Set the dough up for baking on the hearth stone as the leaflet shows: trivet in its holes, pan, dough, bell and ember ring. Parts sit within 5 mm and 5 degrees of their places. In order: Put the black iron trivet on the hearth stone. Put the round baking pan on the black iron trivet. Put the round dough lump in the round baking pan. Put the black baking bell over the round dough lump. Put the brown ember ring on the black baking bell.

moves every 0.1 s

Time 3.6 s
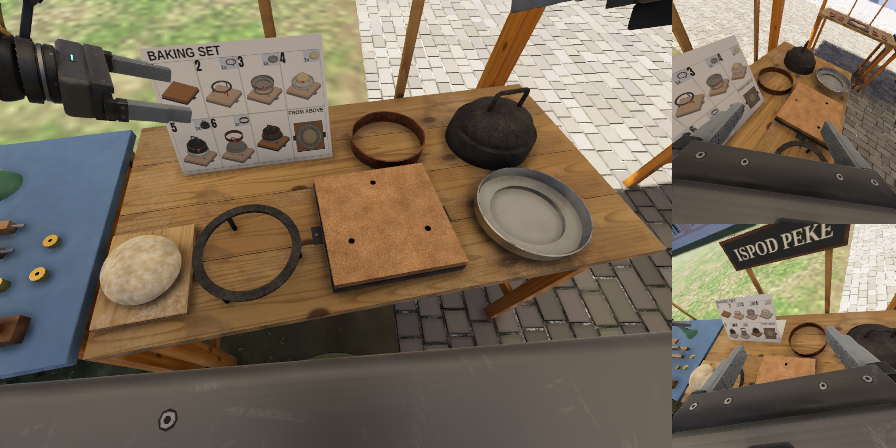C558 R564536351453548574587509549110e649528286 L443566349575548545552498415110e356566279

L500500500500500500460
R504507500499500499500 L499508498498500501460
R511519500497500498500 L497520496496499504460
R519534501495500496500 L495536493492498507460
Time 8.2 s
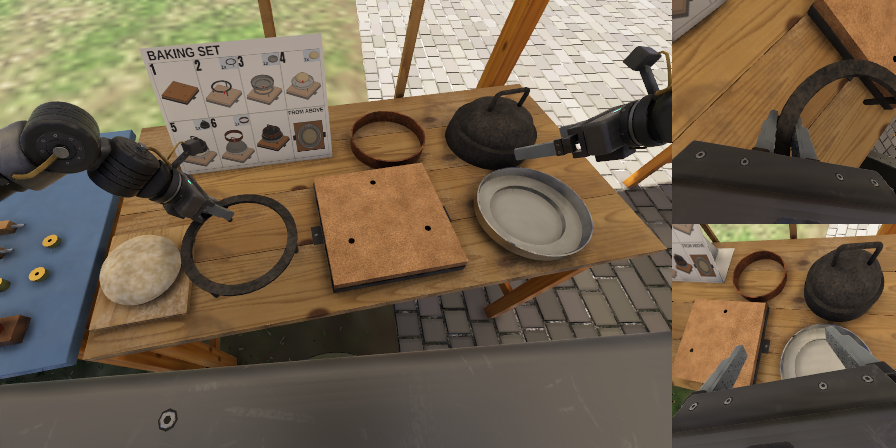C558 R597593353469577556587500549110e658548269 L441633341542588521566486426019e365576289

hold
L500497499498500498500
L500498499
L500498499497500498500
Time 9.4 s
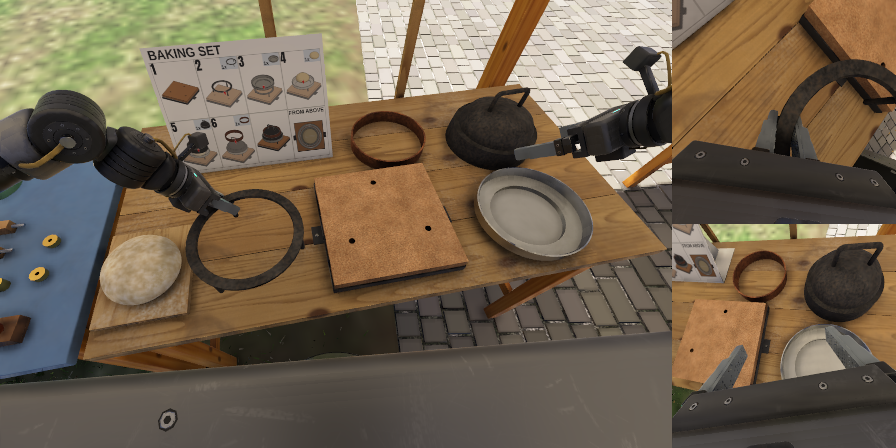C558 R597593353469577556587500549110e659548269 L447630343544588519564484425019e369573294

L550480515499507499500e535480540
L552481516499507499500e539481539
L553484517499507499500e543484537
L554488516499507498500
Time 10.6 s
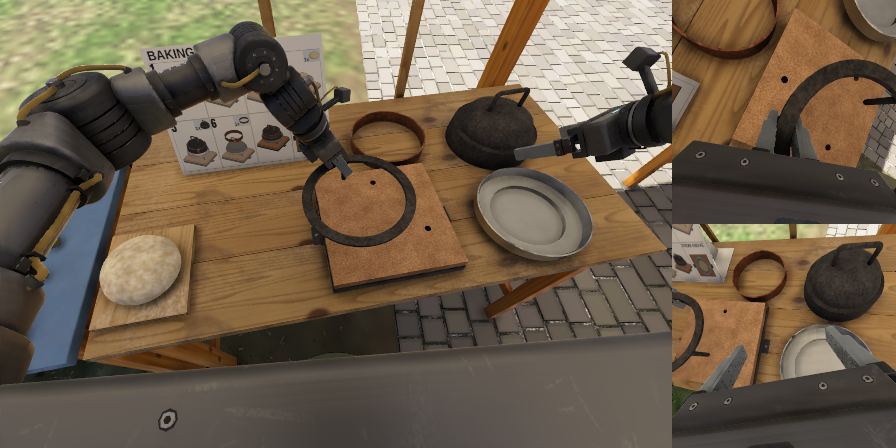C559 R597593353469577556587500549110e658548269 L510623364547588507539486409019e427561326

L546499514499506499500
L537502511499504499500
L524506508499503499500
L512508504
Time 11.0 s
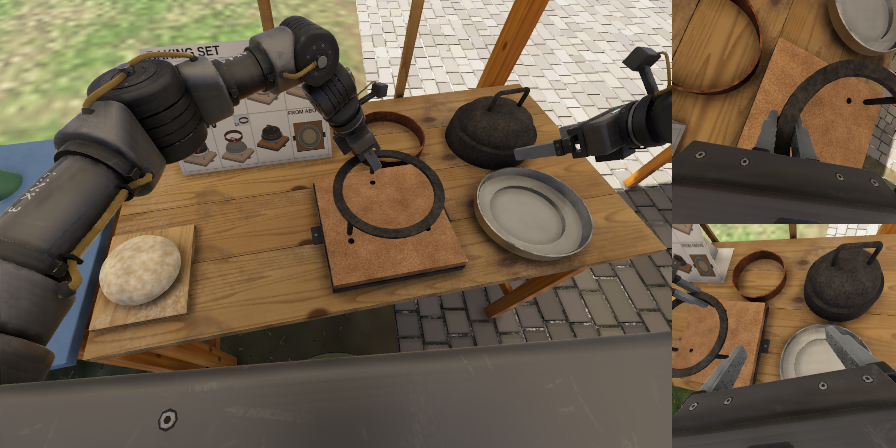C558 R596593353469577556587500549110e658548269 L526624369547588504533487407019e446558327

L503507501
hold
hold
hold
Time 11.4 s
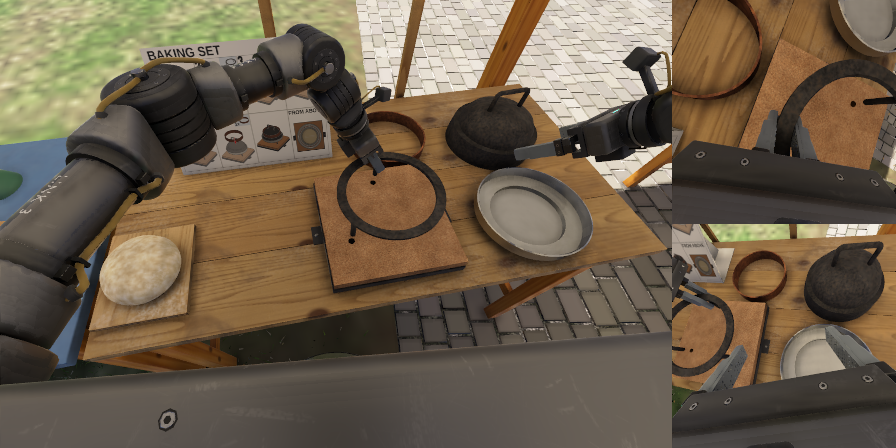C558 R596593353469577556587500549110e658548269 L527626369547588505533487406019e448560327

hold
L499498498497500500500
L499499498
L499505499
L498512499
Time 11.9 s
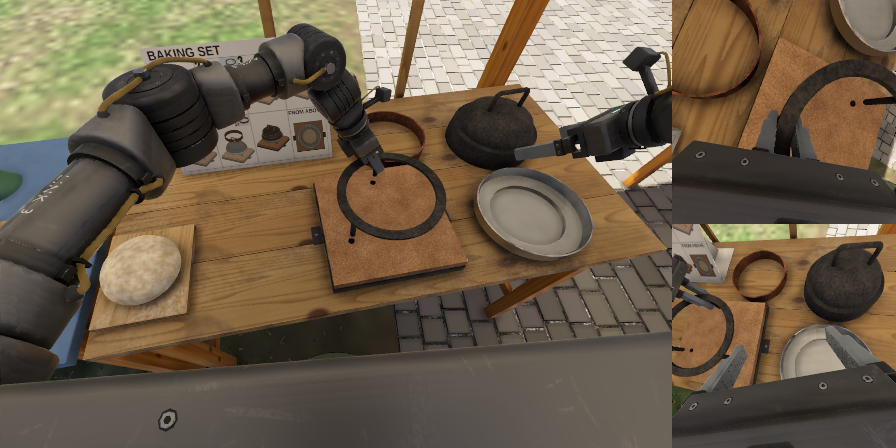C558 R597593353469577556587500549110e658548269 L527627369547588504533487406019e449560327

L498516498
L499515498
L499513498
R500499499 L499512498
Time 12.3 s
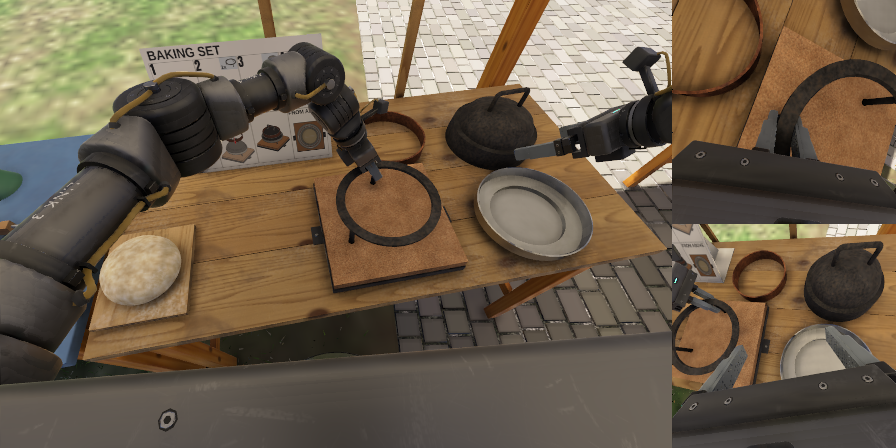C559 R597593353469577556587500549110e658548268 L527634369547588504533487406019e449564326

L499512498
L499509499
L500505498
hold
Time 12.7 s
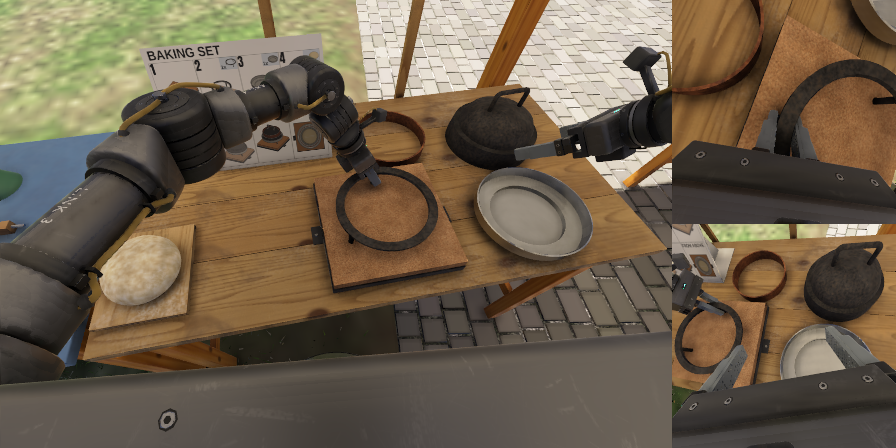C559 R597593353469577556587500549110e658548268 L527639369547588504533487406019e450566325

hold
L499498499497500500500
hold
hold
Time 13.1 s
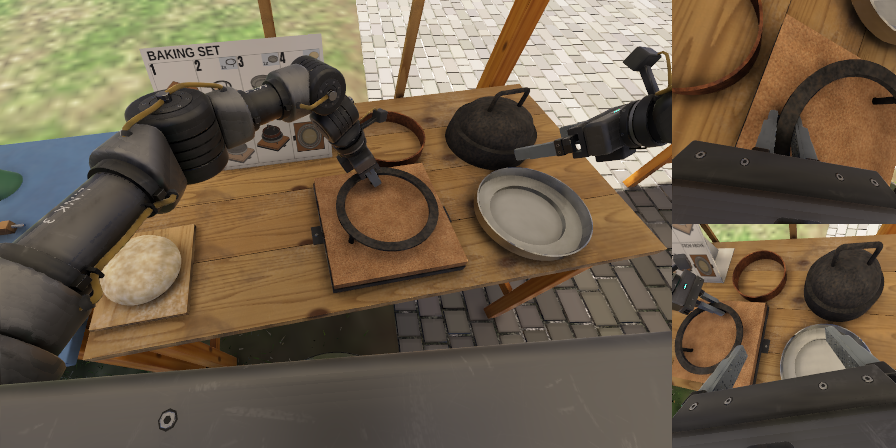C558 R597593353469577556587500549110e658548268 L527639369547588503533486407019e451566325

hold
hold
L499498498
L499497497
hold
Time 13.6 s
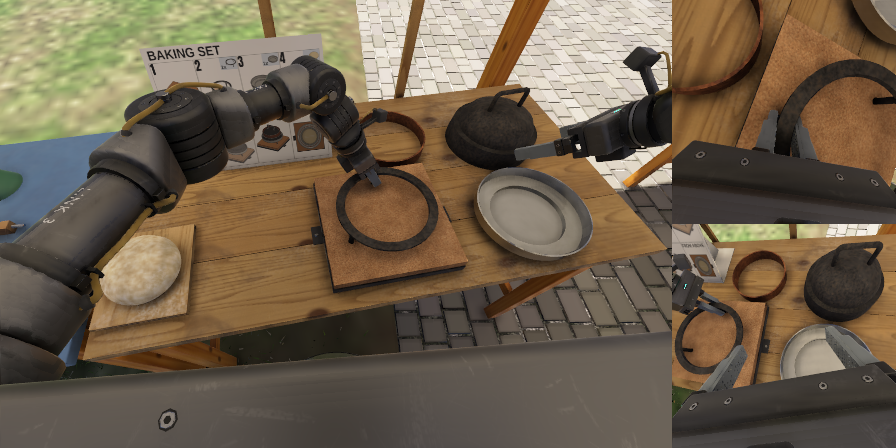C558 R597593353468577556587500549110e658548268 L527639369546589503533486407019e450566325

hold
L499498498
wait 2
L499499498500500500521
hold
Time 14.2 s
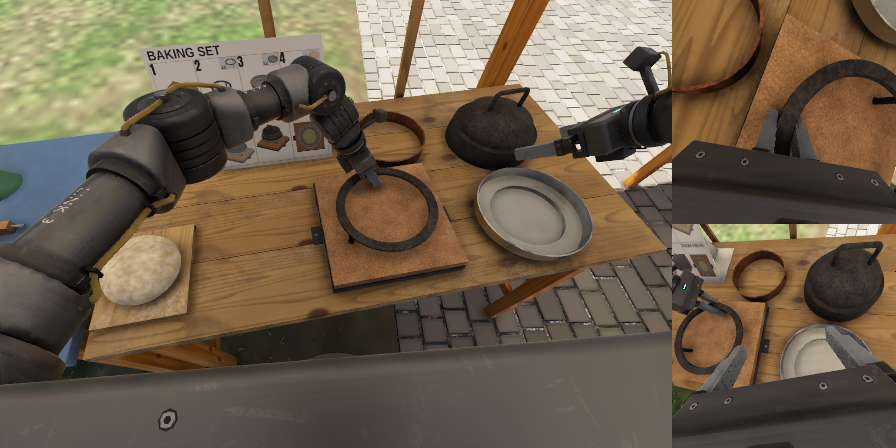C559 R597593353468577556587500549110e658548268 L527639369546589504533487407019e450566325

L499499498
hold
hold
hold
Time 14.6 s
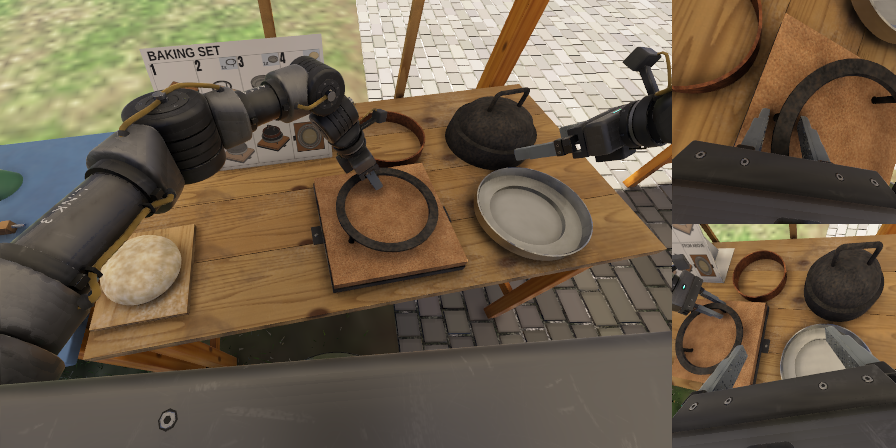C558 R597593353469577556587500549110e658548269 L526639369546589504533487407040e450566326

R505503498500502500460 L497494499
R513509495499506501460 L491483499
R525518491497511501460 L483470499
R535525488496515502460 L476460498
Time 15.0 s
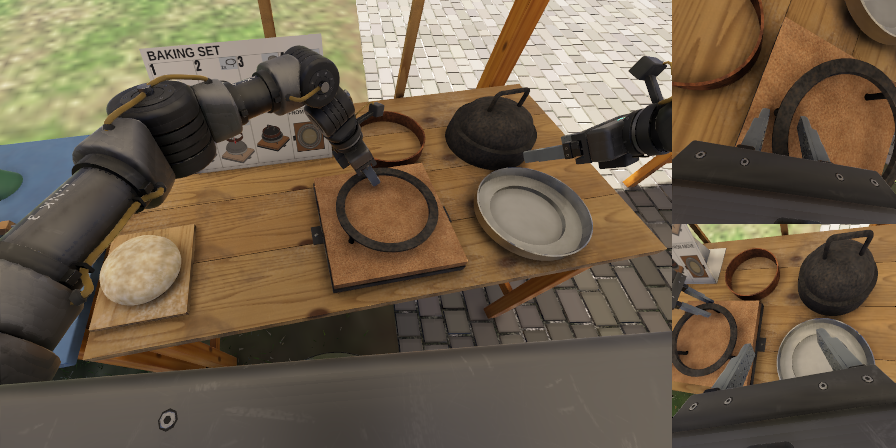C558 R602597351472577557591502542080e659548265 L523633368546589504533486407040e445563327

R541530487495518502460 L468459496501499500500
R544532485495519502465 L459465493502495499500
R543531485495519502500 L451476489502492499500
R544532485495520502500 L446483488502490499500
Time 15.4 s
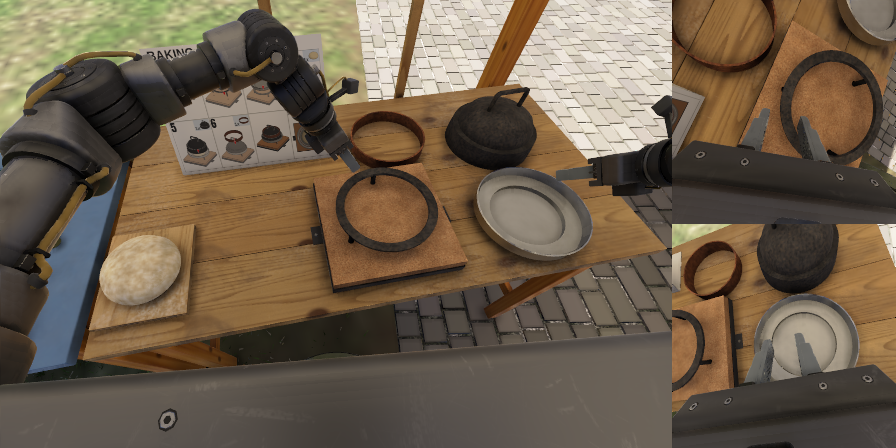C558 R618609346484581557598507518031e661549254 L508619366547588509539489408040e425558327

R542531485496519502500 L446487487503489499500
R545533485496520502500 L444489487503489499500
R544532484495519502500 L445489486503489499500
R541530485495518501500e500503490 L445488486503489499500e445492477
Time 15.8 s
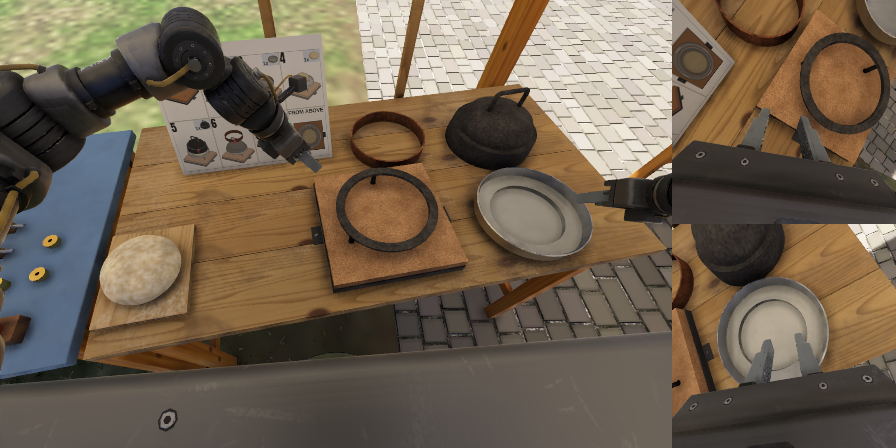C558 R636622340496584554599510491031e662549247 L487614361546587520552492415040e401559320

R536526487496516501500 L445489486503489499500e448489475
R531522489497514501500 L444488487503489499500
R524517491497511501500 L444488486502489499500
R516511494498507500500 L445487487503489499500
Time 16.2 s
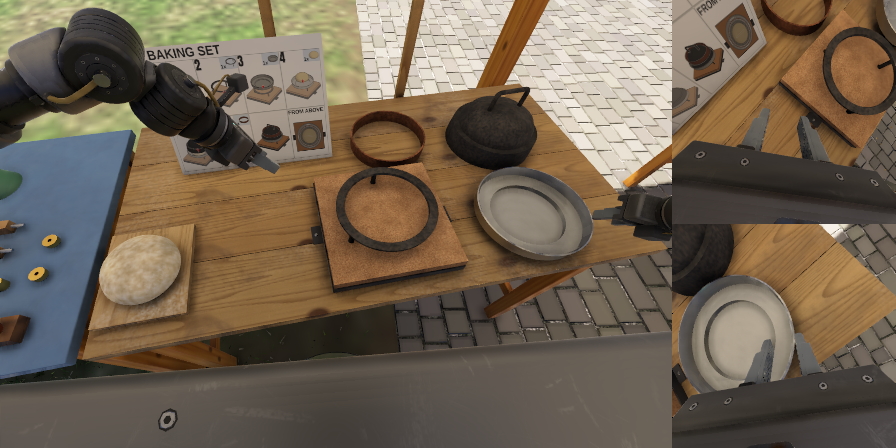C558 R649631336505587550595511472031e662549245 L465609355543585531564495424040e380556309

R509506497499504500500 L445489486503489499500
L445489487503489499500
L444488486503489499500
L444487487503489499500
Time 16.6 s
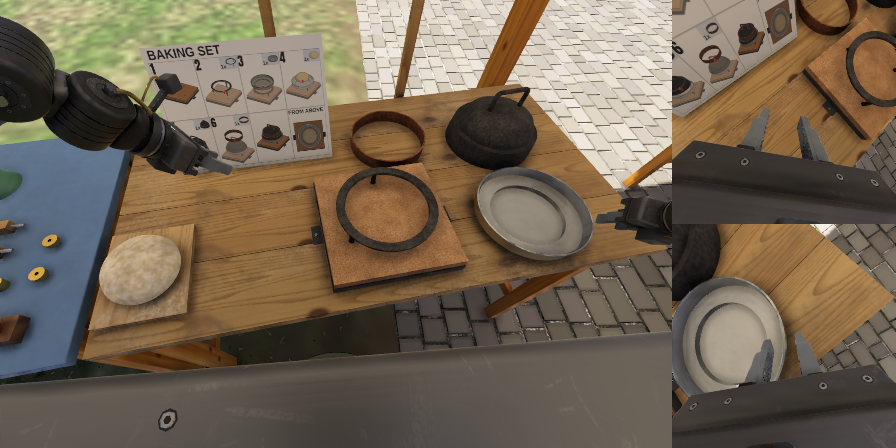C558 R651633335507587549594511468031e662549245 L443604349539583541575497434040e364554292

L445488487503489500500
L446488487503489500500e469491450
R500500500 L445488486503489499500
L444488486503489499500
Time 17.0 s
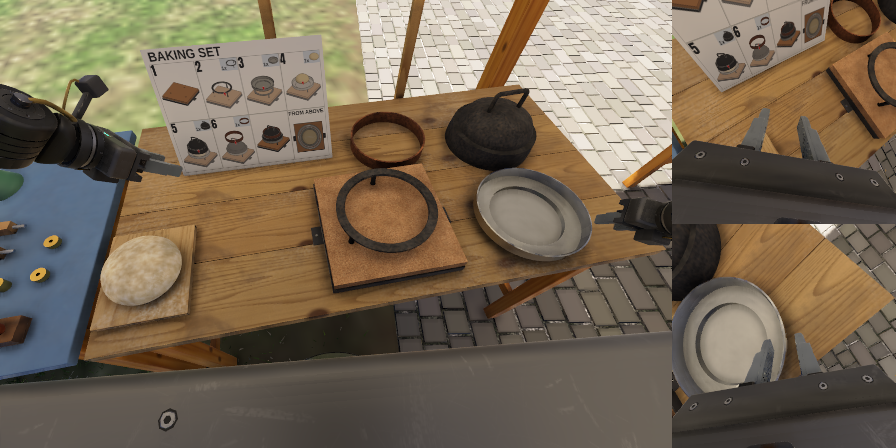C558 R651634335507587549594511468031e662550245 L421600344533580550584499446040e351552272

L445489486503489499500
L447489487503490499500
L454490489503491499500
L461491491502492500500
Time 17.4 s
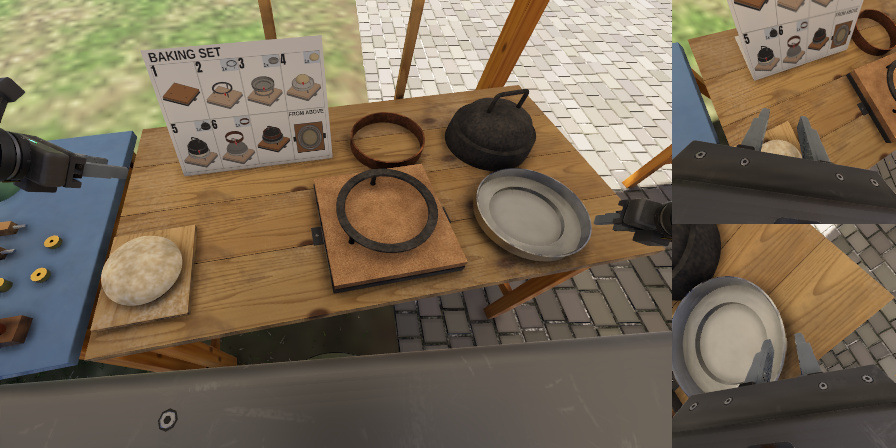C558 R651634335507587549594511468031e662550246 L401596339526578557591500459040e345551252

L470493493501494500500
L480496495501496500500
L489498497
hold
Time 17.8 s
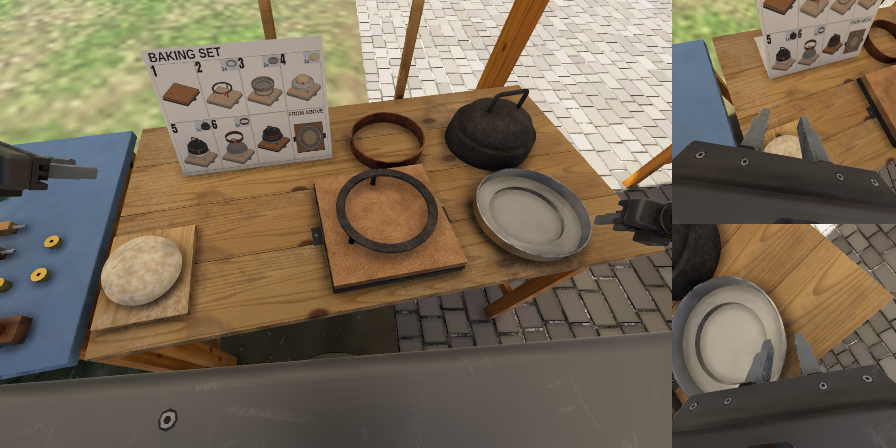C558 R651634335507587549594511468031e662550246 L391594336523577560593500464040e343549244

hold
hold
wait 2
L500500501
hold
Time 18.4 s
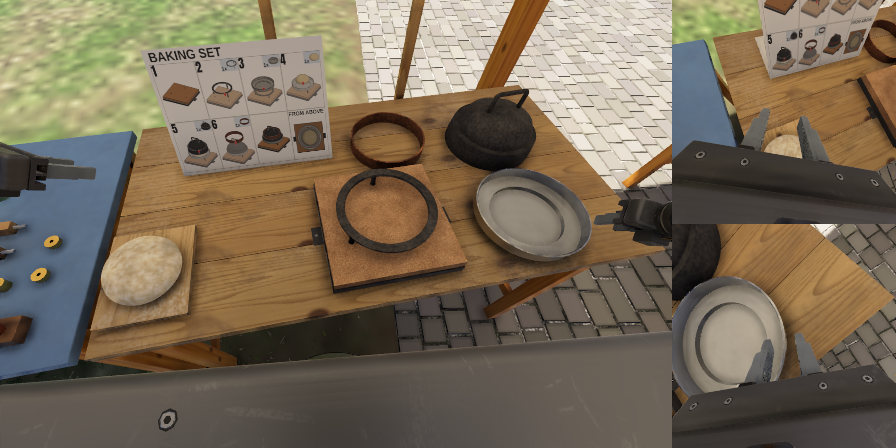C558 R651634335507587549594511468031e662550246 L391594337523577560593500464040e343549244

L501500501
hold
hold
hold
R501509505500501500500
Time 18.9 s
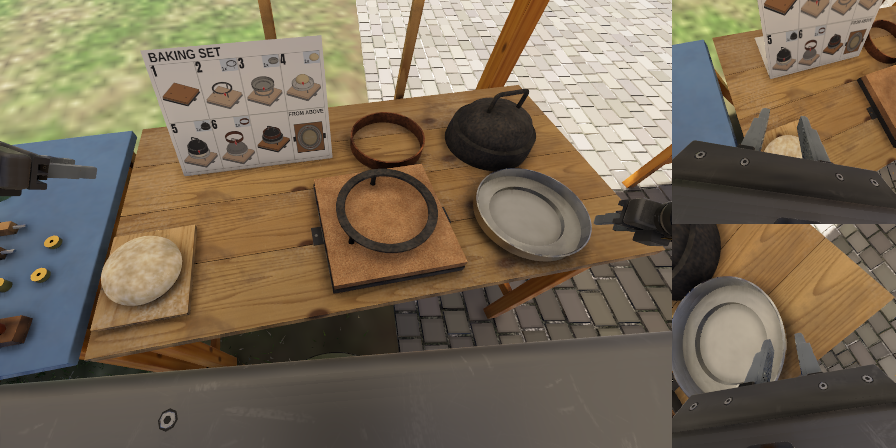C558 R651634335507587549594511468031e662550246 L391594337523577560593500464040e343550244

R501519510
R502526514
R502526515
R502524513
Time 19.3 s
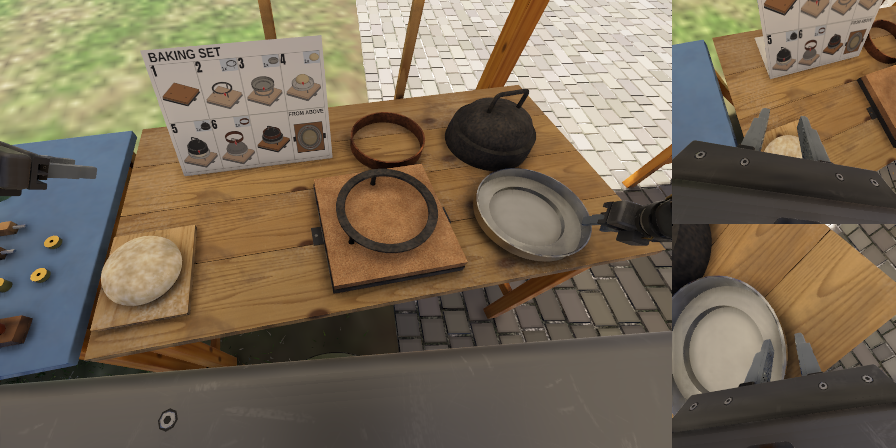C558 R652643340507587549594511467031e661552253 L391594337523577560593500464040e343549244

R501519510
R501511506
hold
hold
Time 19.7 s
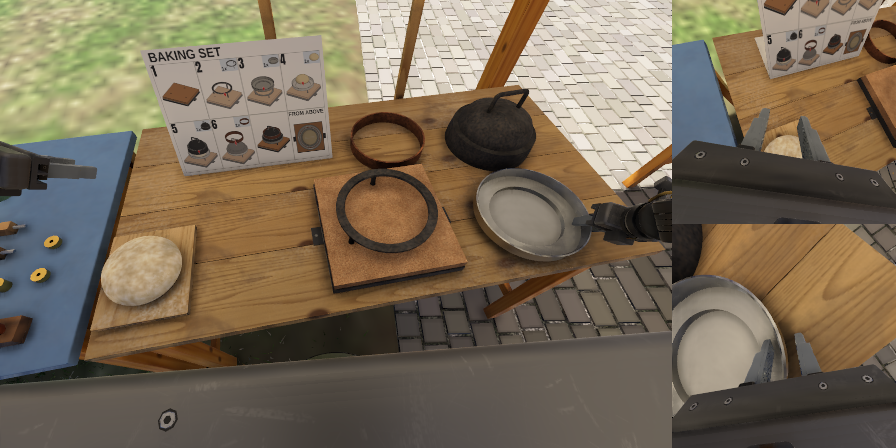C558 R652648343507587549594511467031e661554257 L391594337523577560593500464040e343549244

R500500500500500500469
hold
hold
hold
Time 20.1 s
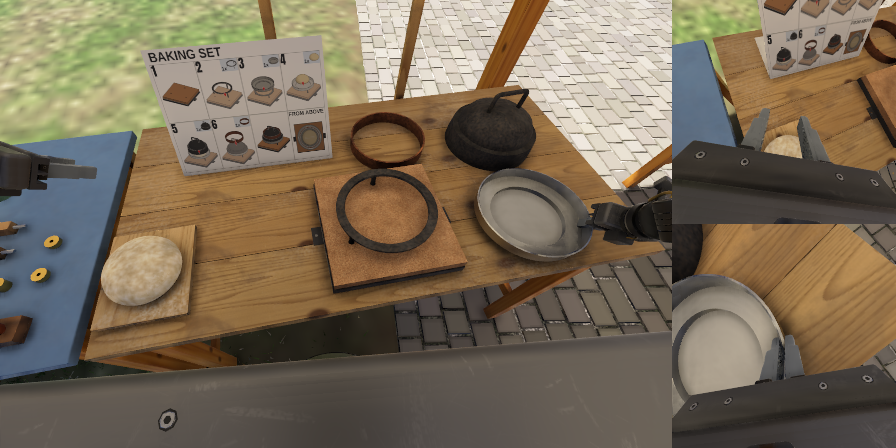C558 R652648343507587549594511467005e661554258 L391594337523577560593500464040e343550244

R500500499
hold
R499498500
R499492500
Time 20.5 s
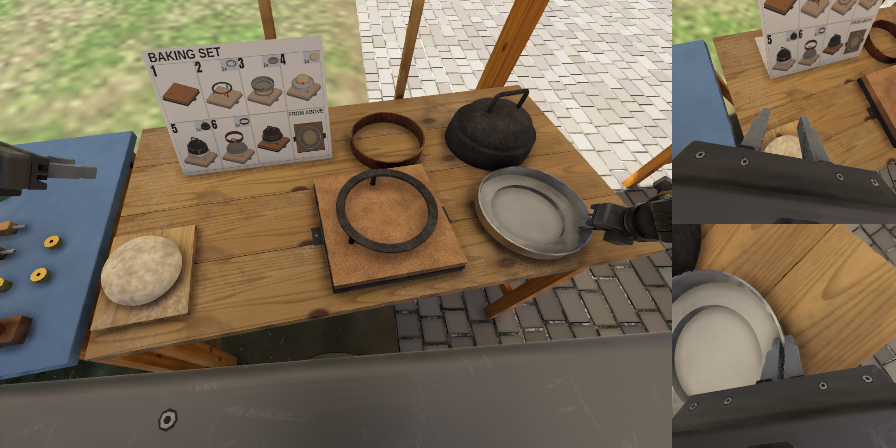C558 R652648342508587548594509467004e661554258 L391594337523577560593500464040e343549244

R499484500
R499473500
R499466500
R500466500e501497486
